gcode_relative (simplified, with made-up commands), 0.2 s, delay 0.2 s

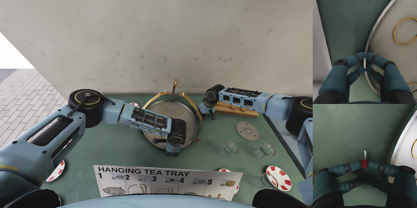R 518 -289 1, 0 0 -100, -11 99 0, 8, tips 19 -12 108, 19 12 108, -19 6 107, -19 -7 107. L 312 -76 19, 0 0 -100, 100 -3 0, 0, tips 19 7 130, 19 -6 131, -19 -6 130, -19 8 131. Base. Head 0 52. Camera 130 -2 634, 61 0 -79, 0 -100 0

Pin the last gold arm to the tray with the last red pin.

T1 G91 G1 X-1.8 Y-3.8 Z-0.1 A-0.4 B0.1 C-4.5 S0.0
T2 G91 G1 X0.0 Y0.0 Z0.0 A0.0 B0.0 C0.0 S0.2
